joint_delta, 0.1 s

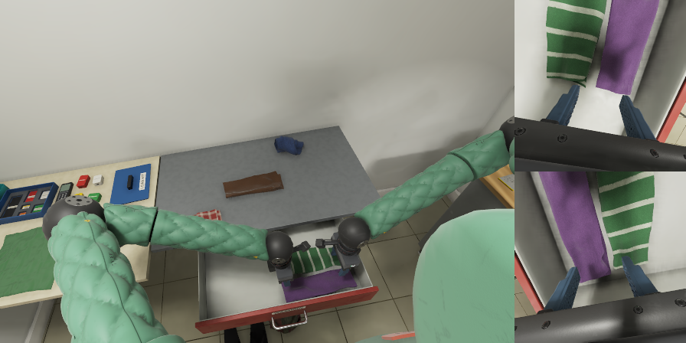R joints 76 48 -123 133 -129 64 13, 427 -158 729, -1 7 -100, 99 -12 -2, 63. L joints 81 30 -124 127 -122 60 9, 450 31 729, -3 -9 -100, -99 13 2, 60. Torso joints 711. Base. Camera 145 148 1645, 64 -13 -75, -28 -96 -7

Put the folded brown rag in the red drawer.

R521504514502531503484505 L523507510501531505480508 B500500500
